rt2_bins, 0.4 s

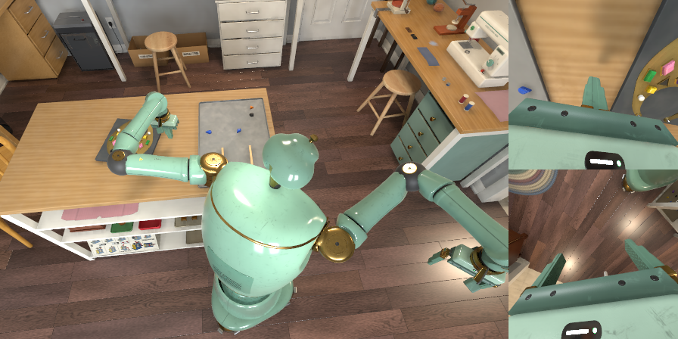R 258 -566 193, 0 0 -100, 0 100 0, 110. L 232 599 61, 1 0 -100, -46 89 -1, 0. Base. Camera -213 -173 1009, 45 30 -84, 56 -83 0

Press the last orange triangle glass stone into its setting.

0 128 128 128 128 128 128 0 128 128 128 128 128 128 255 151 102 128
